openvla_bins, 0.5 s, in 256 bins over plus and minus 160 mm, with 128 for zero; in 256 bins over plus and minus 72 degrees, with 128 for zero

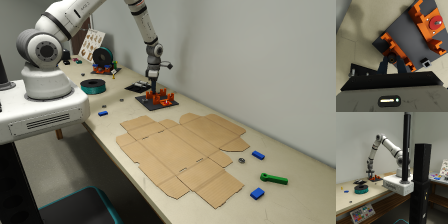R -82 -125 1175, -6 89 46, -6 46 -89, 24. Base. Camera 1294, 5 -89 -46

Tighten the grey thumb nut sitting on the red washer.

128 127 128 123 215 172 0 128 128 128
